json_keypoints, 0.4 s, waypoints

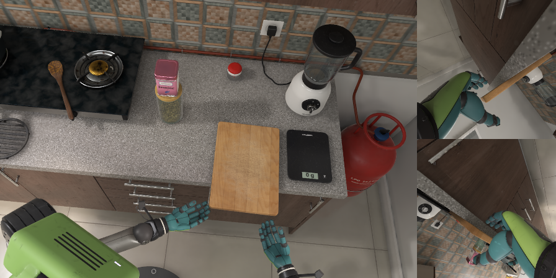R 574 -185 7, 45 75 48, 25 41 -88, 85, tips 15 -3 124, 21 96 125, 4 97 125, -12 98 122, -28 98 106. L 448 68 9, 80 -34 49, -46 19 87, 86, tips 15 4 124, 21 -97 126, 4 -97 126, -12 -97 121, -27 -99 105. Camera 155 -176 1232, 37 29 -88, 68 -74 4
{"right": {"points": [520.3, -275.1, -51.2, 560.9, -206.3, 52.7, 587.7, -163.4, -39.6], "thumb": [15.0, -3.3, 124.3], "index": [20.7, 96.5, 125.3], "middle": [4.0, 97.3, 125.5], "ring": [-12.5, 97.8, 121.8], "little": [-28.1, 97.5, 105.9]}, "left": {"points": [351.7, 108.0, -50.1, 423.9, 77.6, 55.1, 472.0, 57.5, -37.0], "thumb": [15.3, 3.7, 124.5], "index": [21.3, -97.5, 125.8], "middle": [3.7, -96.7, 125.7], "ring": [-12.3, -97.4, 121.4], "little": [-27.5, -99.2, 105.0]}}

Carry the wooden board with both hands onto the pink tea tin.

{"right": {"points": [546.8, -225.6, -50.4, 592.6, -150.1, 38.1, 610.7, -121.7, -23.1], "thumb": [15.1, 15.8, 124.4], "index": [20.7, 76.4, 125.3], "middle": [4.0, 77.9, 125.5], "ring": [-12.5, 78.9, 121.8], "little": [-27.3, 81.1, 108.8]}, "left": {"points": [405.4, 86.1, -49.2, 484.5, 51.7, 41.9, 517.7, 37.4, -21.7], "thumb": [15.4, -14.5, 124.6], "index": [21.3, -79.9, 125.9], "middle": [3.7, -77.8, 125.7], "ring": [-12.3, -77.2, 121.4], "little": [-27.5, -85.9, 109.0]}}
